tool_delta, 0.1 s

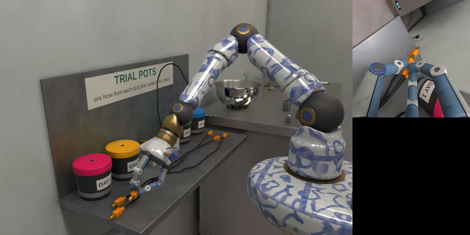R -118 423 730, -51 69 -51, -85 -48 20, 4, tips 0 -15 146, 2 1 141, -10 10 146. Base. Camera 484, -1 29 96, 100 2 0

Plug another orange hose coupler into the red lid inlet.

R515522478505489474496t500510495i498499499m511488492 B500500500
